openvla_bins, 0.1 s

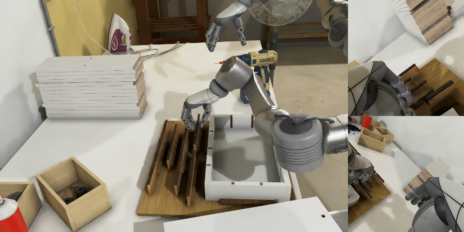R 193 -255 1204, 9 86 50, -99 15 -8, 104, tips 9 -10 133, 25 112 135, 7 113 135, -11 113 131. L 77 27 1134, 0 86 52, 99 7 -12, 9, tips 16 -38 134, 24 -63 136, 6 -64 135, -11 -64 131. Base. Camera 676, -9 -86 -51

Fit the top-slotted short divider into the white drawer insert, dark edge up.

128 128 128 128 128 128 255 128 128 128 128 128 128 128 128 128 128 128 128 129 132 131 128 128 128 23 128 128 128 128 128 128 128 128 128 128 128 128 128 128 128
